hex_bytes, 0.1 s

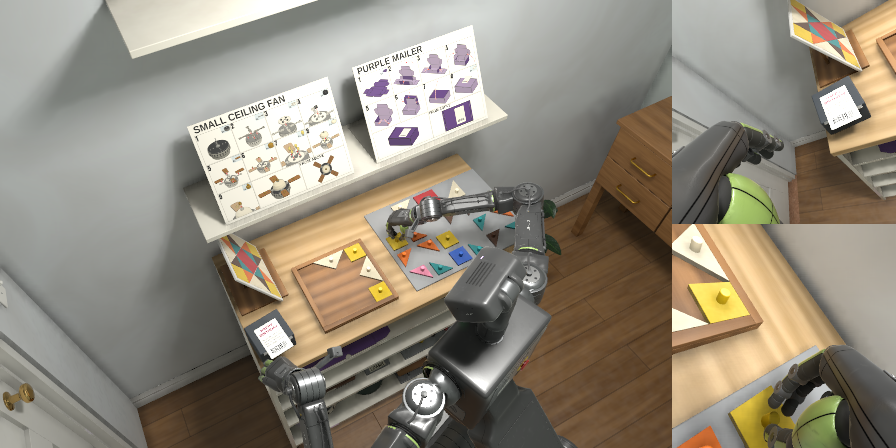R 137 1535 1138, 0 100 0, -83 1 56, 13, tips 15 33 125, 24 60 126, 7 61 125, -10 40 66, -21 39 60. L -179 1276 507, 1 100 0, 72 -1 -70, 96, tips 15 12 123, 21 -106 124, 4 -106 125, -13 -107 122, -28 -104 102. Base. Camera 2400, -4 79 62, 100 5 0

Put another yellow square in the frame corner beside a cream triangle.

7FC80083C800800800FFF80181C8008007E38008037E8800800800800800800800800800800800800800000800800800800800800800800800800800800800800800800800800
